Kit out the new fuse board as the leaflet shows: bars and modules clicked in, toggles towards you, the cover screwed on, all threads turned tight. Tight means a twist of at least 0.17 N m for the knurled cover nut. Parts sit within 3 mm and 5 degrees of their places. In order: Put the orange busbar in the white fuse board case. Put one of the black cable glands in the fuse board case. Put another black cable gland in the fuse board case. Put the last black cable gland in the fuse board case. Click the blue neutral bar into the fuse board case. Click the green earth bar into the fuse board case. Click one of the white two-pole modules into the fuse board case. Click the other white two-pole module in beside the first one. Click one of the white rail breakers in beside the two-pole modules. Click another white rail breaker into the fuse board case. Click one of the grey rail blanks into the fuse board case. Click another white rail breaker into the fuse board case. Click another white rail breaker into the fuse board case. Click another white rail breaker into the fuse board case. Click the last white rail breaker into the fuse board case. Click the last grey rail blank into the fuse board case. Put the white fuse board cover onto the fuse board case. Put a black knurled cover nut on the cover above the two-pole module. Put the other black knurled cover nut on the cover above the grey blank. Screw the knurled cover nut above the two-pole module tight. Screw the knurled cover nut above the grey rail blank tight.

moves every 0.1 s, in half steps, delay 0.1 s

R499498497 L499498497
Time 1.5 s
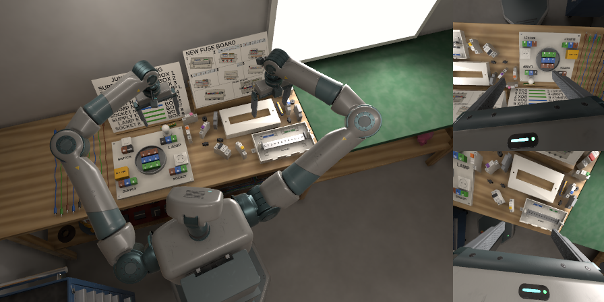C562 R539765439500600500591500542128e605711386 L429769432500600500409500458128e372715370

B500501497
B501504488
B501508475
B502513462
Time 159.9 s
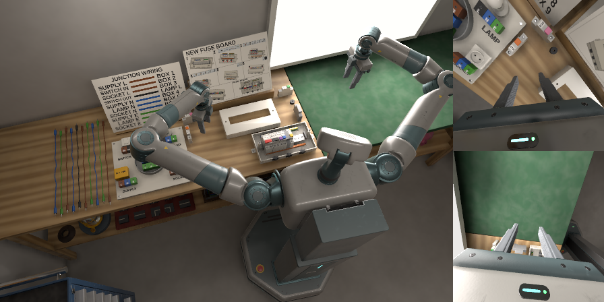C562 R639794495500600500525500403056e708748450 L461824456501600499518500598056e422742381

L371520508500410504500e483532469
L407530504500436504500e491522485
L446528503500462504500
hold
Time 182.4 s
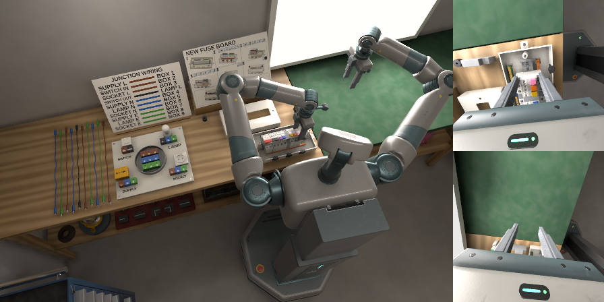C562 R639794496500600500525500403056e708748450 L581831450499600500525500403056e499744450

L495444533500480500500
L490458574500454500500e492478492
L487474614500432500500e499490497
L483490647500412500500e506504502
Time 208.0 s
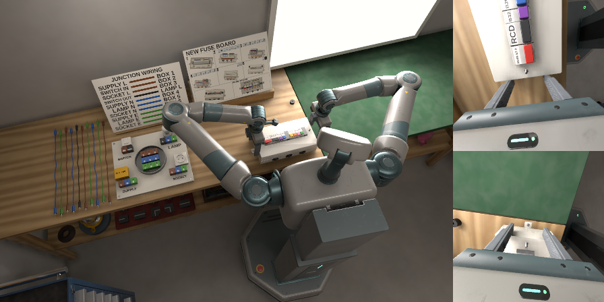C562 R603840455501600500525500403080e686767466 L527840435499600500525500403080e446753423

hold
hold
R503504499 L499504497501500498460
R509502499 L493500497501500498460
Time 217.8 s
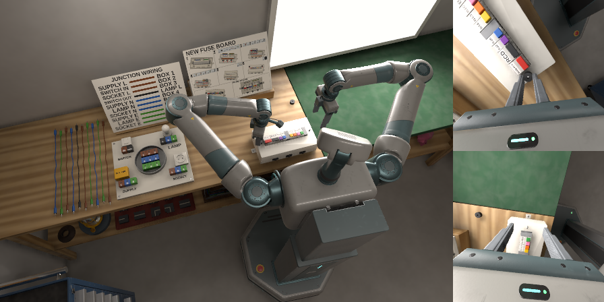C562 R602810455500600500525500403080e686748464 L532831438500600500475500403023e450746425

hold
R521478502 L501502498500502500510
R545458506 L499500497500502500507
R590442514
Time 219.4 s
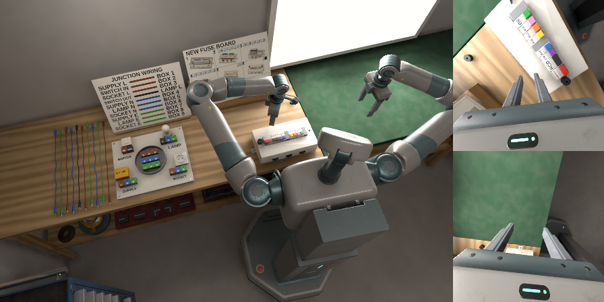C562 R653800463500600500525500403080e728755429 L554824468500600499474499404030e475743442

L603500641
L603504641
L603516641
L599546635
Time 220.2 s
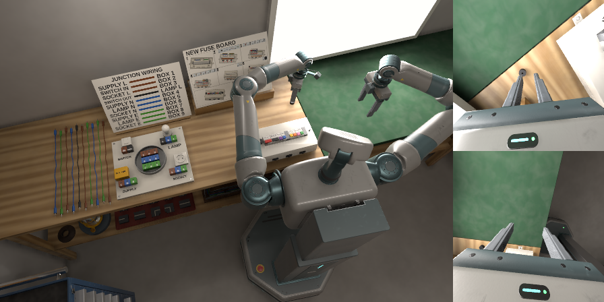C562 R654800463500600500525500403080e728755430 L583837507500600498474498404030e516758455

hold
hold
L500502500
hold
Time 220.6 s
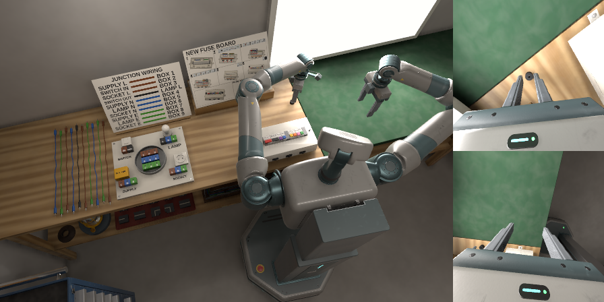C562 R653800463500600500525500403080e728755430 L584840509500600500474500404030e519761455

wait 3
L497498497
R494498498 L495498496
hold
hold
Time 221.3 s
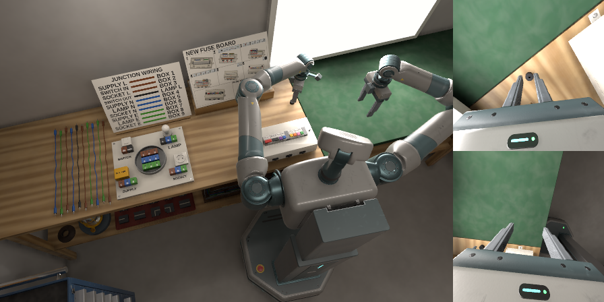C562 R653800463500600500525500403080e727755430 L584840509500600500474500404030e518761455

hold
hold
L499514497500500500505
L499530497
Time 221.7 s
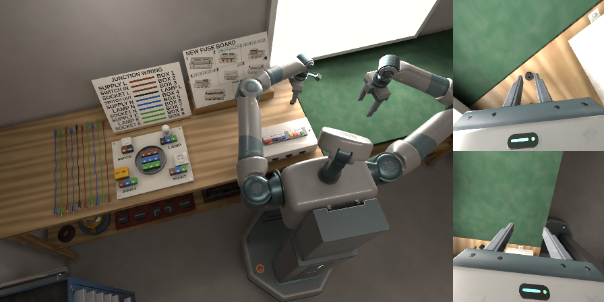C562 R653800463500600500525500403080e727755430 L584841509500600500474500404030e518761455

L497546497
L497550497
L499536497
L500520496
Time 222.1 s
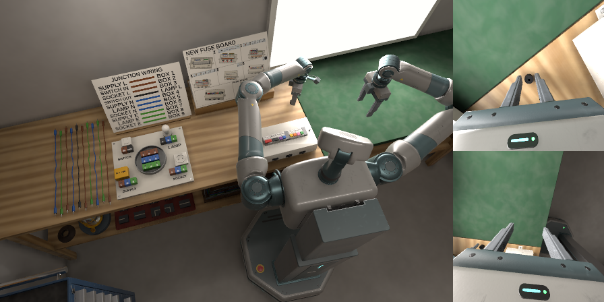C562 R653800463500600500525500403080e727755430 L584848509500600500474500404035e519765455

hold
hold
hold
hold
L498498499500500500465
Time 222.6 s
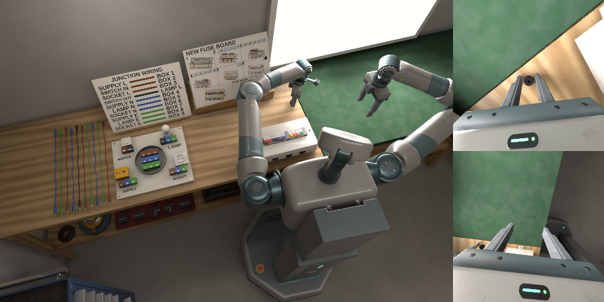C562 R653800463500600500525500403080e727755430 L584849508500600500474500404035e519766455

hold
L499498497
hold
L499492497
L499480497
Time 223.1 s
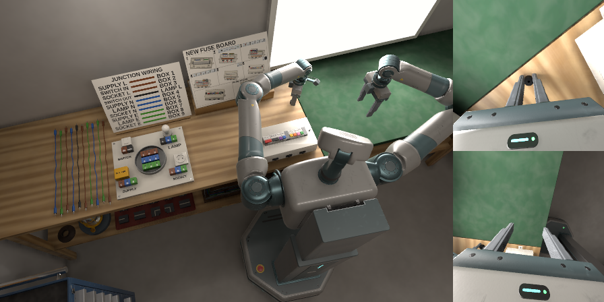C562 R653800463500600500525500403080e727755430 L584849509500600500474500404022e519766455

L499456493500498500500
L500428485500494500500
L505406458500480500500e483434495
L513392423500460500500
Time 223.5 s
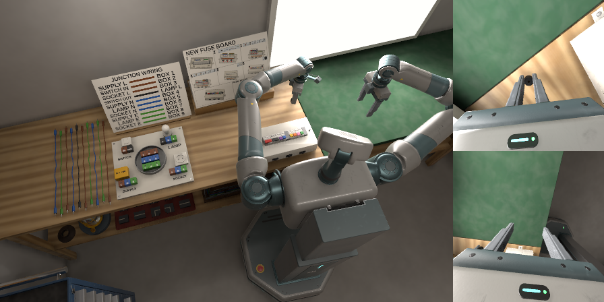C562 R653800463500600500525500403080e727755430 L584840507500600500477500403022e517760455

L519394382500440500500
L525402354500424500500
L525424337498416499500
L529450330498410499500
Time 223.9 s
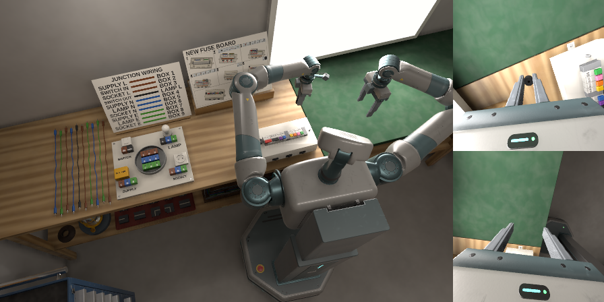C562 R653800463500600500525500403080e727755430 L588825488500600501512501401022e511746453

L528474327496410498500e495440485
L529490330497410501500e513442486
L525502348497420501500e520454489
L520512376497436501500e520470493
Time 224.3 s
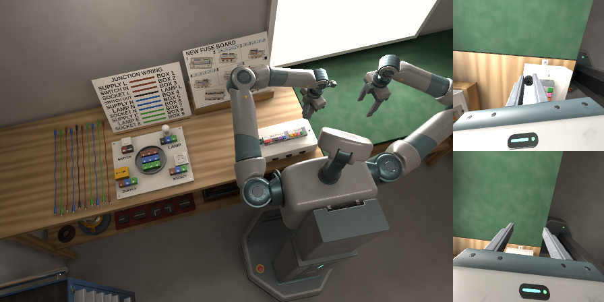C562 R653800463500600500525500403080e727755430 L592822462499600501556501417022e511736450

L512516414498456499500e519486497
hold
L501506477
hold
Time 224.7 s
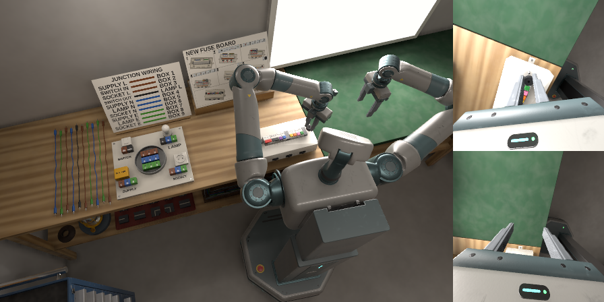C562 R653800463500600500525500403080e727755430 L594824452499600500570501429022e513733449

hold
hold
hold
L507500505
L513502510
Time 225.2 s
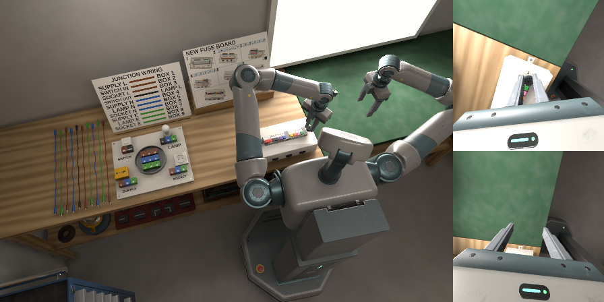C562 R653800463500600500525500403080e727755430 L594824452499600500570500429022e513733449

L516508513498500499500
L515516511
L508520506
L503522503501500498500
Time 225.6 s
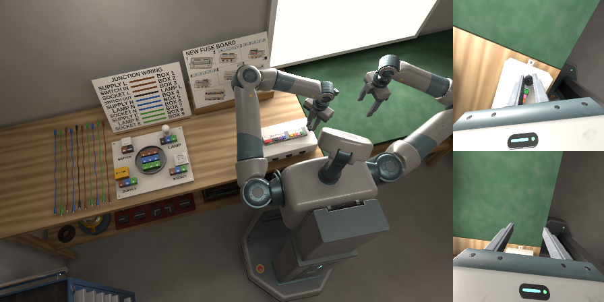C562 R653800463500600500525500403080e727755430 L597826454499600499570500429022e515736450

R497496497 L500522500
L498520499
L499518497
L499512497500506500500
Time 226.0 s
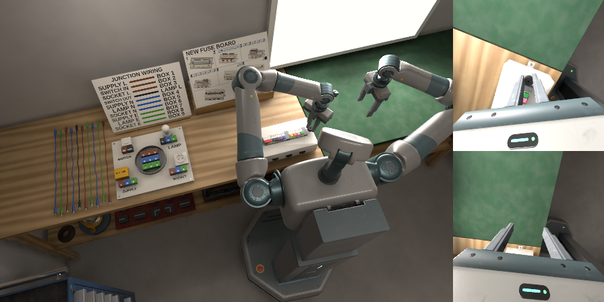C562 R653800463500600500525500403080e727755430 L597830454500600499570499429022e516738451

L502506496500532500500
L502502494500568500500
L503502493501606498500
L502502490501632498500
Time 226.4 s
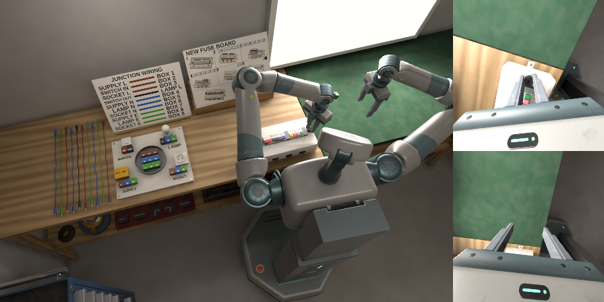C562 R653800463500600500525500403080e727755430 L597831454500600499555500417022e515740452

L502502490500638500500e497530507
R499498497 L501502492500628500500e498524506
L500502494500592500500
hold
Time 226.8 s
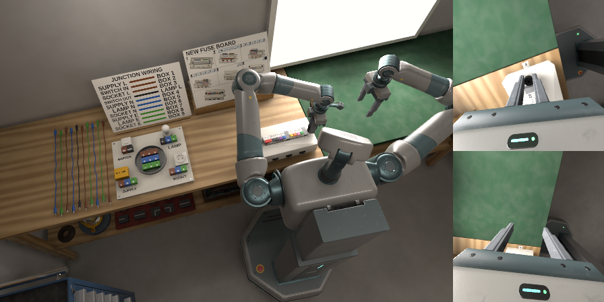C562 R653800463500600500525500403080e727755430 L597831453499600500489500401022e515743452

L500502496
hold
hold
hold
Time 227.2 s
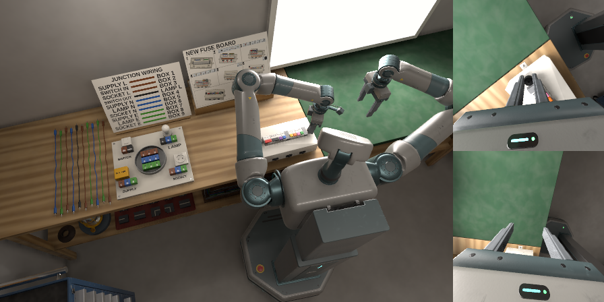C562 R653800463500600500525500403080e727755430 L597831453499600500474499403022e515744452

R499498497500500500460 L502500496501500498510
R499498497500500500460 L502500496501500498508
R499498497500500500460 L499498497
R497496497500500500486 L498492499
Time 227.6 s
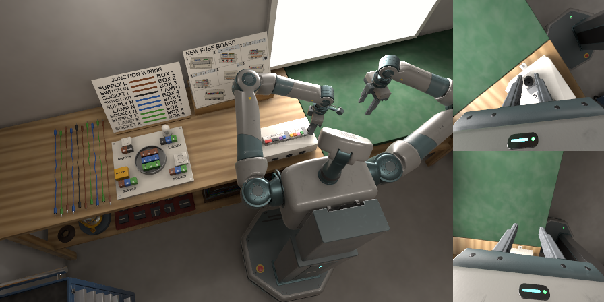C562 R653800463500600500525500403034e727755430 L598831453500600500474500403030e515744453

L496476498
L494460498
R499498497 L474450494497494501500
R496498498 L447452486496488505500
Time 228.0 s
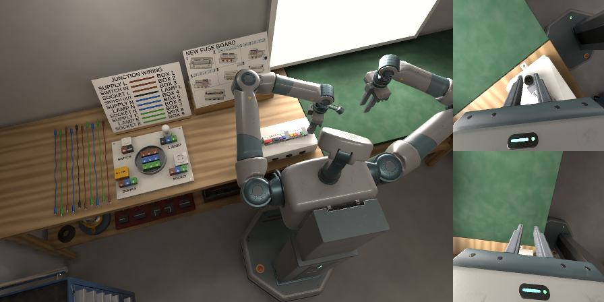C562 R653800463500600500525500403030e727755430 L597827453500600500474500403030e514741452

R480500496499500497500 L403466478491478507500
R457504493498500495500 L367480470488470508500
R416518488496500490500e434480579 L340492467487464510500e367488470
R380534486493502486500e399476611 L326496464486460512500e360488460
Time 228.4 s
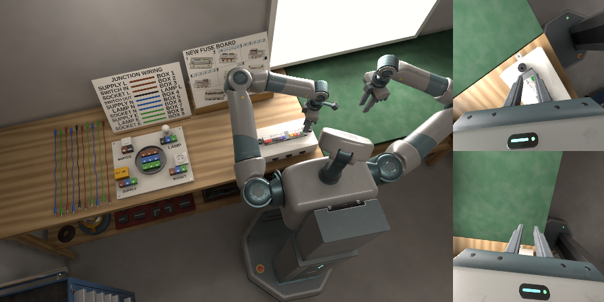C562 R650800463502600499525499403030e723754435 L583822450497600495486495401030e498738449

R354552482490502483500e364480636 L323498462486460513500e358492451
R340566478490502483500e339490640 L324498460485458515500e363494444
R334574476490500483500 L325498461485460515500e366498437
R336576476490500483500 L334500462487462516500e374500434
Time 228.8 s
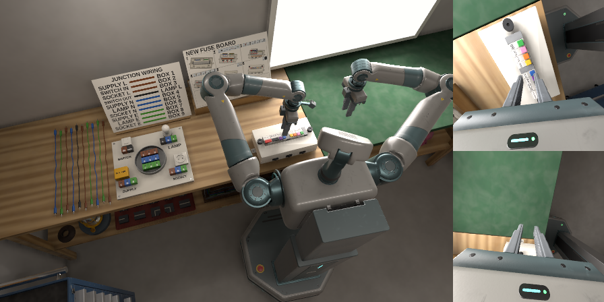C562 R628809461511599494523492403030e700751456 L556822445493599487508487401030e476737440

R349576477490502483500 L360508467489468515500e398508444
R367572481491502485500 L396520473491476511500e428514459
R404560485 L438528482e461518479
R444546489497500497500 L470530489e481522494
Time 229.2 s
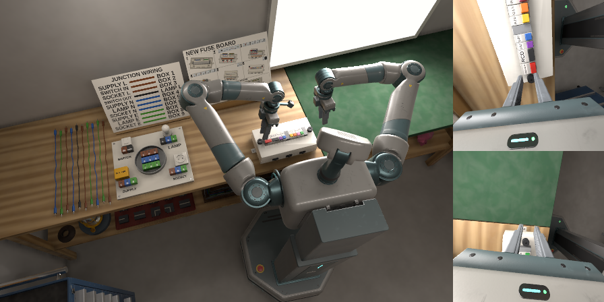C562 R605820458520597488522484404030e674754471 L535824440489597480525483405030e462738433

R476536494 L489522495
R493532497
R499528497 L501510498
R499524497 L501512498
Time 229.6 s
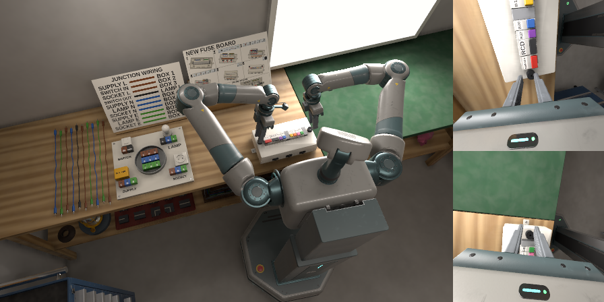C562 R600827457521597487521483404030e670757472 L532828440488597478527482405030e461740433

L501512498
hold
hold
hold
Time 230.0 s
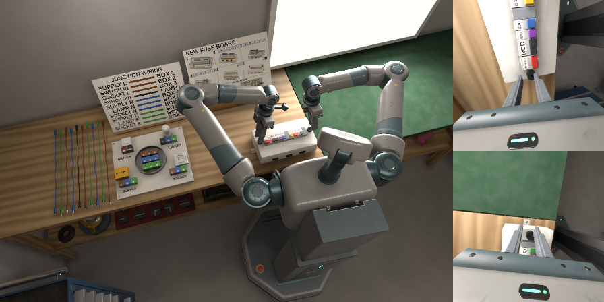C562 R600828457521597488522483404030e670758472 L532828440488597478527482405030e461741433

R493508491 L493510491
R487508484 L487510484
R476508485 L477510484
R469508491 L469510491
